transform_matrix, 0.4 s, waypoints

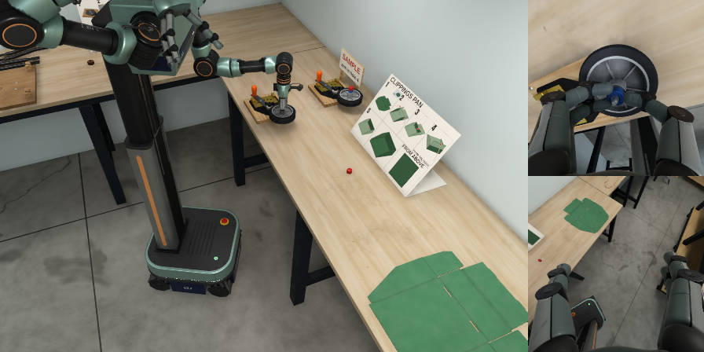R 277 -416 1569, 52 -44 -73, -47 -86 19, 126, tips 0 -75 146, 12 74 147, -12 74 147. L 435 242 944, -1 9 -100, 4 -100 -9, 12, tips 0 17 129, 12 -12 131, -12 -13 131. Base. Camera 530 -1245 2032, -8 70 -71, 99 12 0
right matrix: 0.716 -0.470 0.517 0.277 -0.246 -0.862 -0.443 -0.416 0.654 0.190 -0.733 1.569; gripper: 0.126; thumb: 0.000 -0.075 0.146; index: 0.012 0.074 0.147; middle: -0.012 0.074 0.147
left matrix: 0.999 0.043 -0.007 0.435 0.043 -0.995 0.087 0.242 -0.003 -0.088 -0.996 0.944; gripper: 0.012; thumb: 0.000 0.017 0.129; index: 0.012 -0.012 0.131; middle: -0.012 -0.013 0.131
base: 0.000 0.000 0.000

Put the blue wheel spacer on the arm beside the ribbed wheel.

right matrix: 0.716 -0.470 0.517 0.277 -0.246 -0.862 -0.444 -0.415 0.654 0.190 -0.732 1.569
left matrix: 0.999 0.043 -0.006 0.435 0.043 -0.995 0.087 0.242 -0.003 -0.087 -0.996 0.944; gripper: 0.013; thumb: 0.000 0.018 0.129; index: 0.012 -0.013 0.131; middle: -0.012 -0.014 0.131
